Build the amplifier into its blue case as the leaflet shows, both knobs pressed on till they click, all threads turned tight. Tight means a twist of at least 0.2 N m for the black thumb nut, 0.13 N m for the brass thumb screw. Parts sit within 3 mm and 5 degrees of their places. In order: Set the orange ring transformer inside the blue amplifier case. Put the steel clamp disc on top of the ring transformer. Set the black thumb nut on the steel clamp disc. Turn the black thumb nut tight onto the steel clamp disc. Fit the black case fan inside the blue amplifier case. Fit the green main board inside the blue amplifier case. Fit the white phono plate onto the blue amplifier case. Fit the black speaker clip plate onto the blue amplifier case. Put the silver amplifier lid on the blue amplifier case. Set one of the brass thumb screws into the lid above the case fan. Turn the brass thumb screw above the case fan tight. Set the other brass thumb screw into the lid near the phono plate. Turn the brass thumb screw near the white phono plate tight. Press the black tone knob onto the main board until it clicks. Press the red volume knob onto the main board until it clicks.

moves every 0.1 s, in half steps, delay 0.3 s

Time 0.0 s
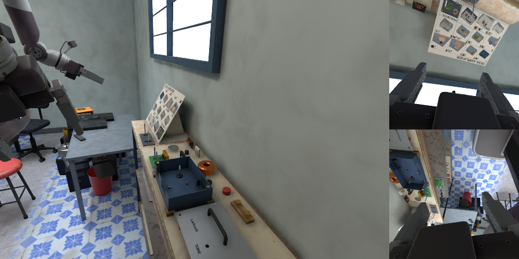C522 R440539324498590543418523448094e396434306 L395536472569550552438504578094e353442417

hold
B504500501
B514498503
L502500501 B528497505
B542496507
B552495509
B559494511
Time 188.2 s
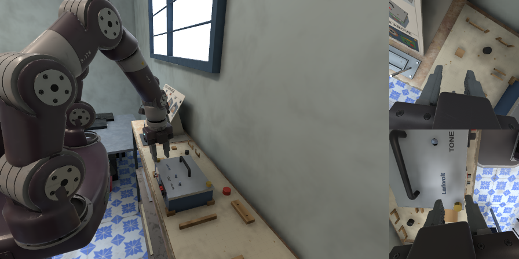C522 R473595408507599513419513443038e449488354 L471591470524595521564501423041e421483428

R562480388488460473500e495472452 L564566480500514500500e543532511
R564482387481464476507 L543554485501508498500
R562486382475466481500 L520532490501504498500
R562486382474468485500 L506510496
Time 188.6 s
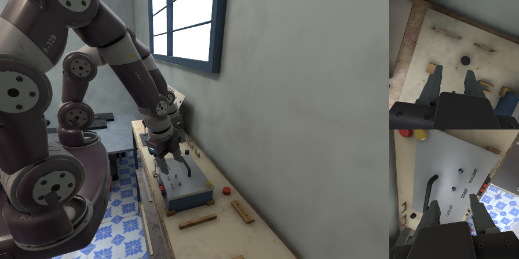C522 R487590387520595526446532422053e447481337 L489605465527595517551501414041e437494433

R562486382472468488500
R563488380470468490500
R563492380469466491500
R559496385470466494500e515504493 Le510492508
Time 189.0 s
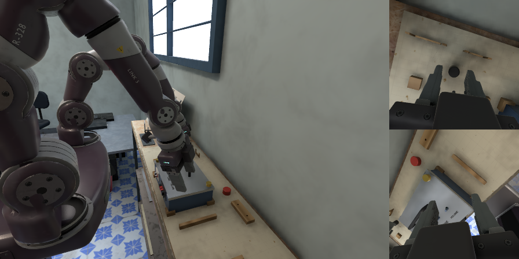C522 R500587363527594519473526408060e445478329 L495613463527595516548501412041e444500434

R550502403476470496500
R538508426480478495500
R519506458488488498500
R506502483494496498500
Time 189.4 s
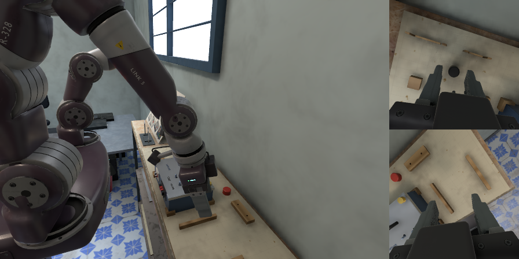C522 R513585340530595508498509400060e449479326 L495613463528595516548501412041e444499435

hold
hold
hold
hold
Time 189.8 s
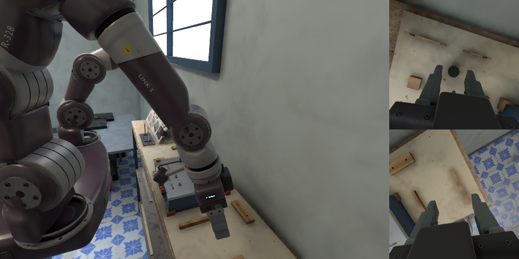C522 R519586330531595503509501400060e453480324 L495613463528595516548501412041e445499435

R498498499 L504520501498502499500
L508540503498502499492
L507534505
hold
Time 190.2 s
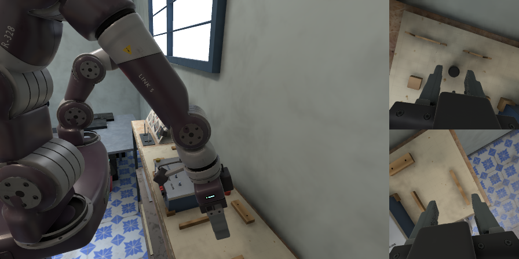C522 R519586330531595503509500400060e453480324 L495613463528595516548501412041e445499435

hold
hold
L498498499
L500500500500500500467
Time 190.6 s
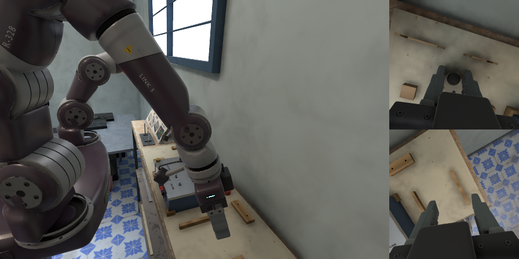C522 R519586330531595503509500400060e453480324 L496619463528595515547500412033e449503437

hold
hold
hold
hold
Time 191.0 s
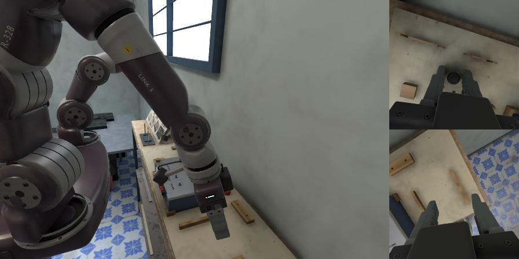C522 R519586330531595503509500400060e453480324 L496619463528595515547500412025e449503437

hold
hold
hold
L498496499
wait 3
L498484499
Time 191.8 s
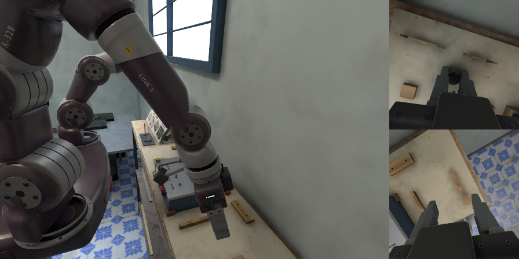C522 R519586330531595503509500400060e453480324 L496619463528595515547500412021e449503437

L497466497
L494440485500504500500
L494420468501508498500
L494414439501514498500
L492422413500520500500
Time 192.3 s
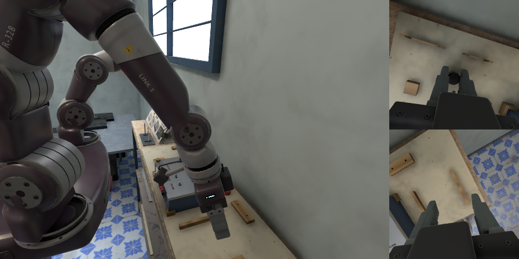C522 R519586330531595503509500400060e453480324 L496614463528595515547500412021e447501436

L489436390500526500500
L489450380498530499500
L488464375498534499500
L489474373498536499500
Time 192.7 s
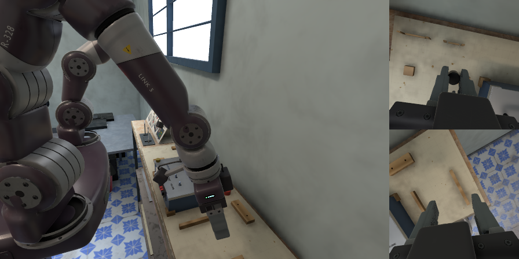C522 R519586330531595503509500400060e453480324 L495597449531594513536501407021e437490427

L487482371497538501500
L486490368497540501500
L484500368497540503500
L485508372497538503500
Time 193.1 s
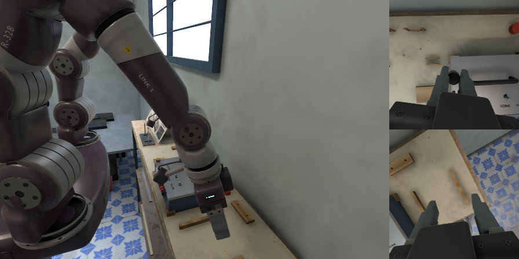C522 R519586330531595503509500400060e453480324 L493590424534594506513501401021e428483416

L488520394497532503500
L491526423499524504500
L493518458499514502500
L495508484
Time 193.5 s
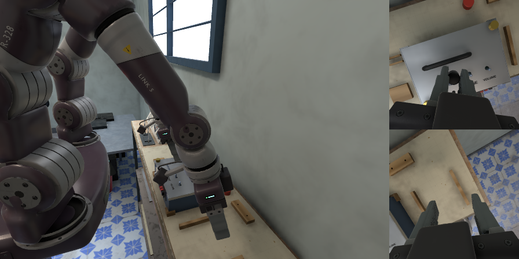C522 R519586330531595503509500400060e453480324 L490591398532595497487501401021e426482408

hold
hold
hold
hold
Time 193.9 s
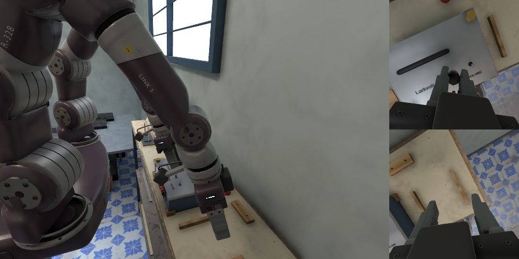C522 R519586330531595503509500400060e453480324 L490594390531595494478501402021e429484404

L498500499
L497506501498500499500
L497510501
L497510501
L497510501501500498500
L497510501
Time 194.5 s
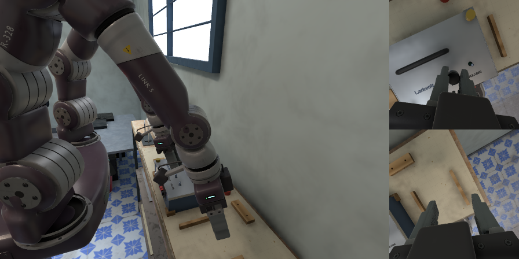C522 R519586330531595503509500400060e453480324 L490594390531595493478500402021e429484404

L498510499
L500510500
L499510502
L497510501
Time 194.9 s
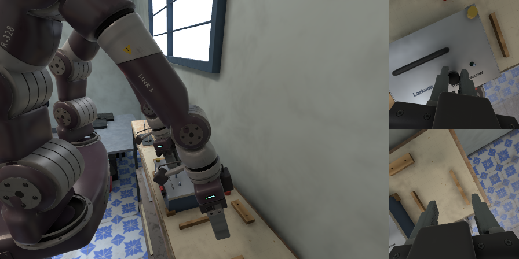C522 R519586330531595503509500400060e453480324 L489597390532595493478500402021e431485404

L498510499
L498510499
L497510501
L497510501
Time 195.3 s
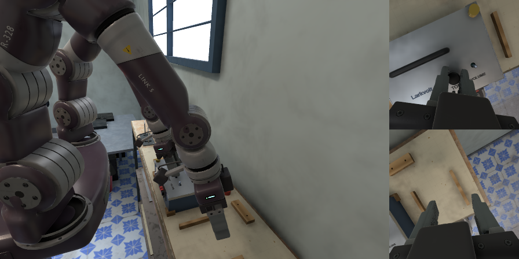C522 R519586330531595503509500400060e453480324 L489599390532595493478500402021e433487403

L500514500
L497516501
L496520501
L496522501499500502500
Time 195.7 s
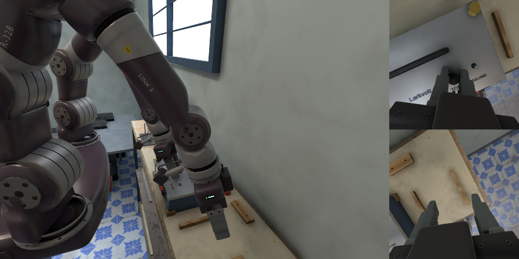C522 R519586330531595503509500400060e453480324 L489601390532594493478500402021e434487403

L497524501
hold
hold
hold
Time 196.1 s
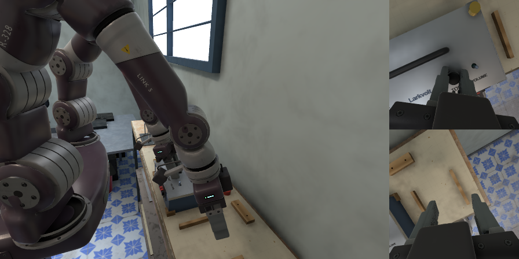C522 R518586330531595503509500400060e453480324 L489601390533594493478500402021e434488403

L497510501
L497502501499500502513
hold
hold
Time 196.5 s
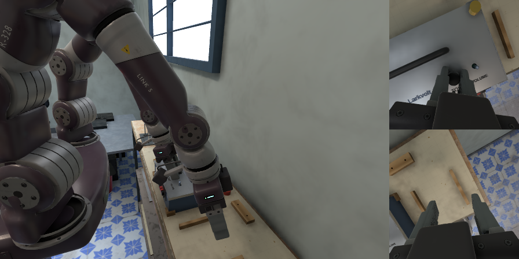C522 R518586330531595503509500400060e453480324 L489602390533594493478500402021e435488403

hold
R500498506500498500500 L498494499
R507494530501492498500 L497472501
R514492558501482496495e514496513 L496448507500498500500e480488504
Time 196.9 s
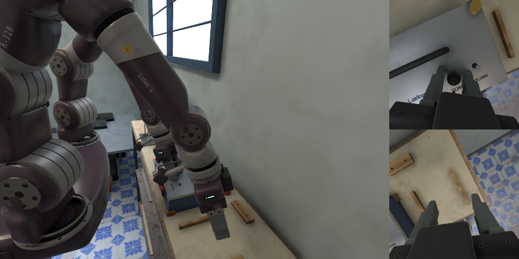C522 R519586330531595503509500400060e453480324 L489602390532594492478500402034e435488403

R521502592501472496500 L486448535500490500503e454472518
R529516618501464496492 L477458566500480500509e448478527
R531528631501464496500 L466468598500470500500e444482534
R532532634501466498500 L459472619501462498507e445480532
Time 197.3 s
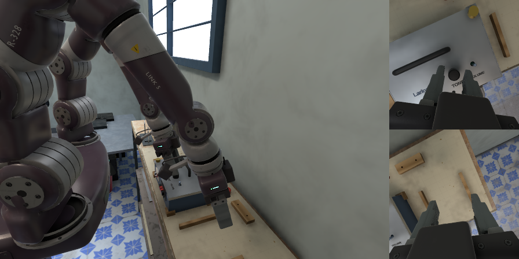C522 R521585338532595506517500402055e454480326 L489595391532594493479500402034e431485404

R531540631503468499500e536522536 L456476629503456499500e455478531
R530548627503472499500 L452480632502452501507e464480526
R530558622503474499500 L452482634502450501500
R528566615501478498497 L452484634502450501503
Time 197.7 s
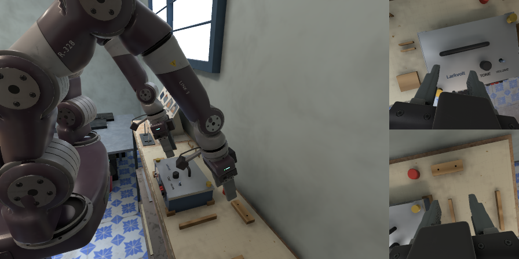C522 R528592365531594513541499409050e464485335 L482589412534594500502499400050e419480410

R521570588501484498500 L449486635501450503500
R512566557503490499500e546544550 L447486634501450503500e492500512
R505540527e525518526 L448490632503450503500e501502528
R499516508503498499500 L448496626502452505500
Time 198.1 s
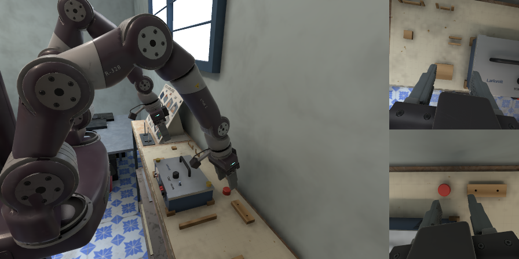C522 R534605389528594518556499417047e476497349 L473585439532594511536499407060e412478415

R498502499 L455504607500460506500
L464508581501472504500
L478508545501484503500
hold
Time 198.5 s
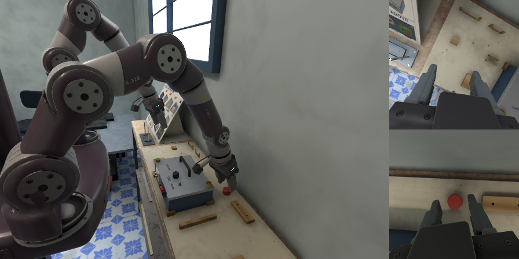C522 R535612394528594520558500419047e482504356 L464584462526595519562499422060e412478421

hold
L498498499
R499502497
R502520501
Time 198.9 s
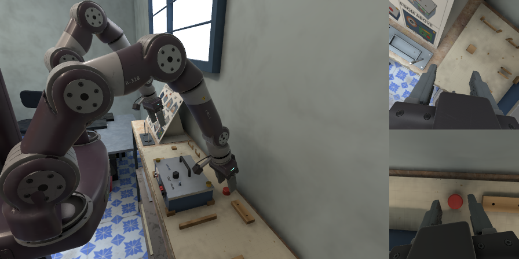C522 R535612394528594520558500419047e482504356 L459586473521595522572500431060e414479426

R504536501501500498494
R504530501
R501512498
R499500497
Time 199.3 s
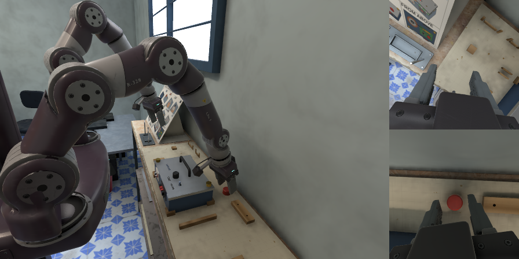C522 R535614394528594520558500419047e483505357 L459586473521595522572500431060e414479426

hold
hold
R500498500500500500460
hold
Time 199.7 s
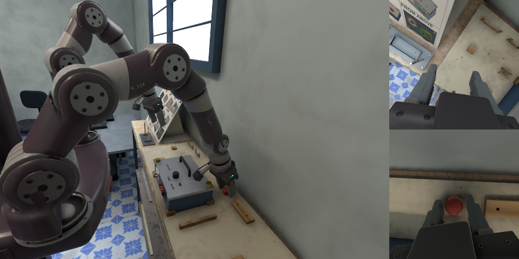C522 R535618394529594520558500419041e484508358 L459586473521595522572500431060e414479426

hold
hold
hold
hold
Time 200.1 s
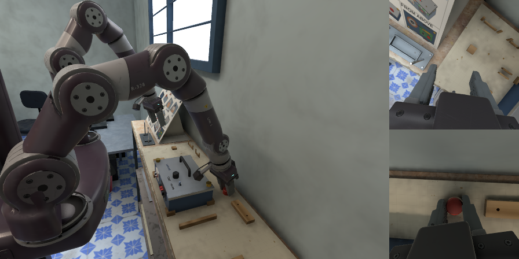C522 R536618395529594520558500419029e485508358 L459586473521595522572500431060e414479426

R499484497
R497466497
R489438496500498500500
R475416492498492499500
R450408485496480501500
R426414476494468498500
R404432471491458495500
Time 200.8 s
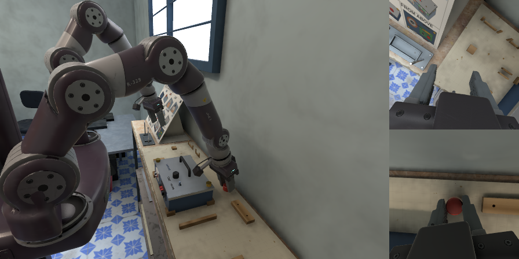C522 R535611394529593521559499419029e482503356 L459586473521595522572500431060e414479426

R391452467489452494500
R380474467494446500500
R380492469498444506500
R399510474503450510500
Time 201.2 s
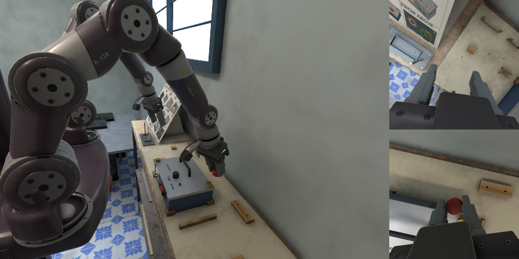C522 R524595391528593523571496430029e467489347 L459586473521595522572500431060e414479426

R424522482509460511500
R458518492507476509500
hold
hold
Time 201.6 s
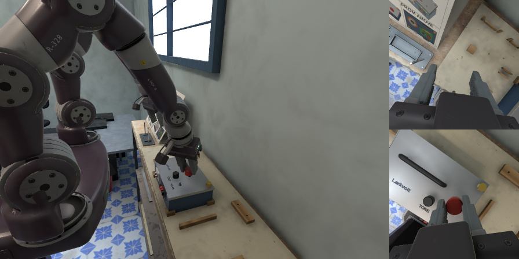C522 R498591384517594529593494465029e454483338 L459586473521595522572500431060e414479426

hold
hold
R499502497
R499508497502500501500e509502505 Le500502500
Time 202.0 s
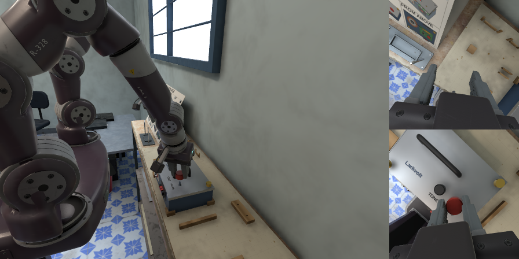C522 R493594383510594533597499475029e452485336 L459586473521595522572500431060e414479426

R499510497
R501510496501500503500
R501510496
R501510498
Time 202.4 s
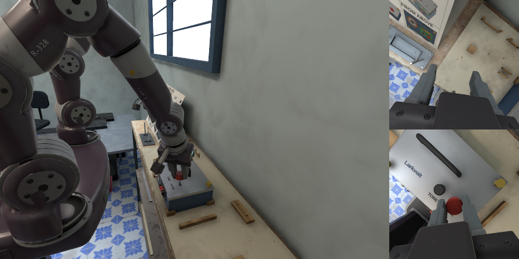C522 R493595382510594534597499475029e453485337 L459585473521595522572500431060e414479426

R498510499
R498510499
R499512497
R499518497
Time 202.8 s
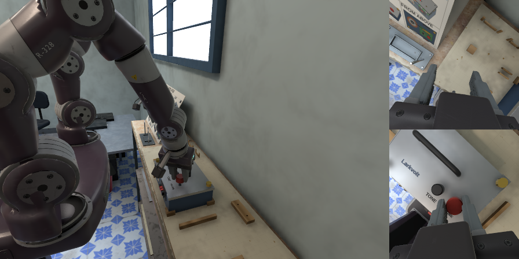C522 R493597382509594534597500475029e455487337 L459585473521595522572500431060e414479426

R499522497
R499526496
R499524496
R500520500
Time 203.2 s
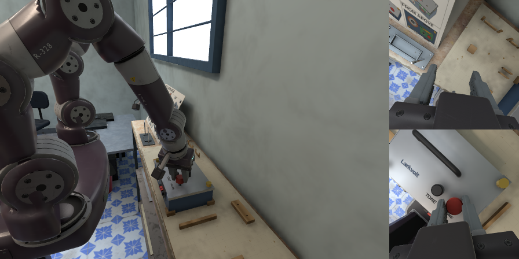C522 R493598382509593535597500475029e455488337 L459585473521595522572500431060e414479426

R500524500
R499528497
R499530496
R499534496
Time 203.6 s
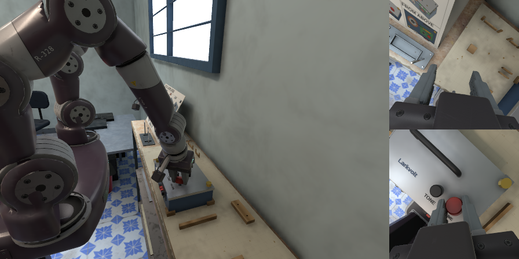C522 R493600382509593535597500475028e456489338 L459585473521595522572500431060e414479426

R504502499500500500500 L504500499
R504500499
hold
hold
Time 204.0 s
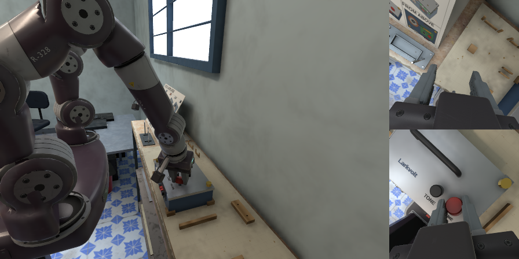C522 R493600382510593536597499475029e455490337 L458585473521595522572500431060e414479426

hold
hold
R502506501
R501510503
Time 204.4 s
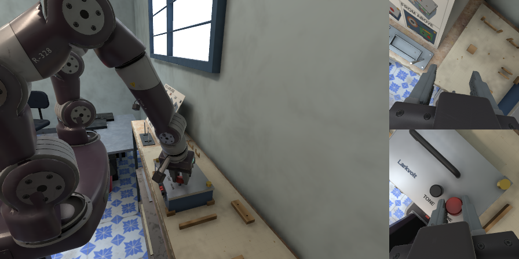C522 R494600382510593536597499475028e455489337 L459586473521595522572500431060e414479426

R500514500e510508508
R500516500
R501520498
R501522496
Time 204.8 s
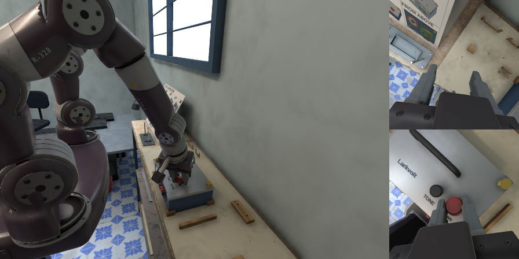C522 R493600382510593536597499475028e455490338 L459585473521595522572500431060e414479426

R503524497
R505524498
R504524499
hold
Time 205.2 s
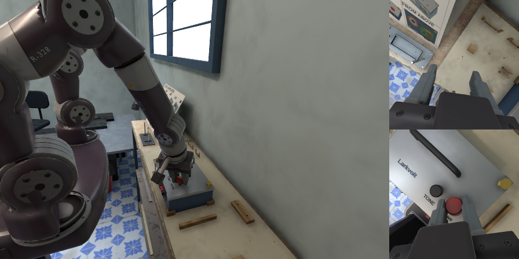C522 R493600382511593536597499475028e455490337 L458586473521595522572500431060e414479426

hold
R504526501
R503526503
R501528503
R500530500
R501530498
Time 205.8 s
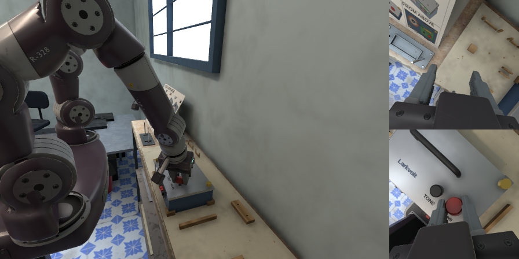C522 R493600382511593536597499475028e455490338 L458585473521595522572500431060e414479426

R501532496
R503532497
R505530498
R504530499
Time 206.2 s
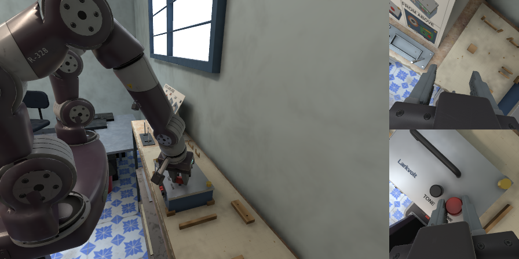C522 R493600382511592537597499475028e455490337 L458585473521595522572500431060e414479426

hold
R503528499
hold
hold
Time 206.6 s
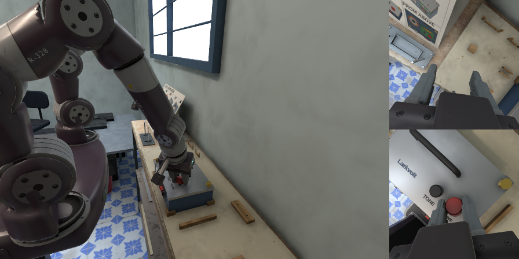C522 R493601382511592537597499475028e455490337 L458585473521595522572500431060e414479426

hold
R503516499
R503506499497500503514
R503504499
hold
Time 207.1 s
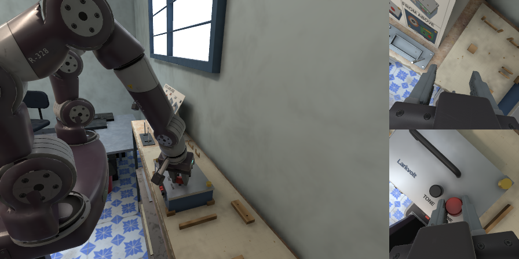C522 R493601382511592537597499475028e455490337 L458585473521595522572500431060e414479426

hold
R496492499
R499476497
R499460497496500501476
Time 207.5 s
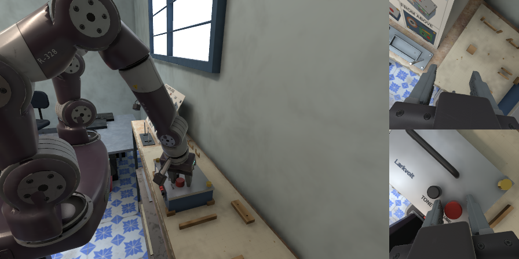C522 R494601382509593536597500474042e456490338 L460586473521595522572500431060e414479426

R496470494478500507500
R494492492462500512466
R497508490453500513500
R499514491454500512500
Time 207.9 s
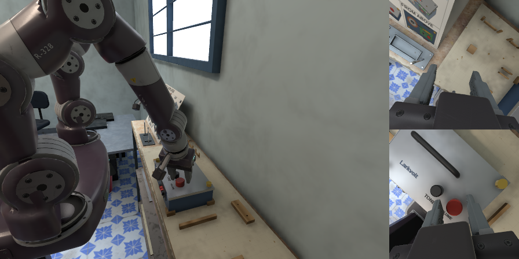C522 R494596382510593535597500475040e455486337 L459585473521595522572500431060e414479426

R499510491468500508500
R500504494
R499500496496500499500
R499500497
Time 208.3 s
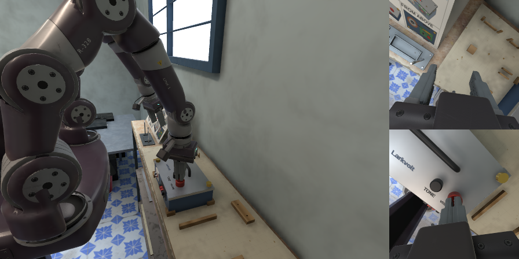C522 R493597381501600506597501475003e461484347 L459586474521595522572500431060e414479426

hold
hold
R499502497
R499506497
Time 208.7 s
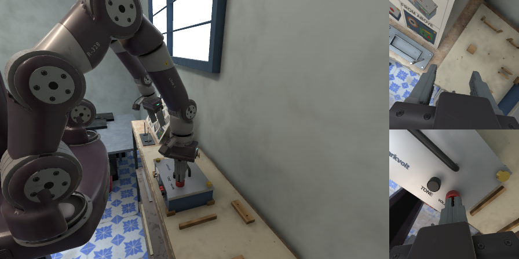C522 R493597381500600499597500475003e462485350 L459586473521595522572500431060e414479426

R499510497
R499512497
R499514497
R499518497
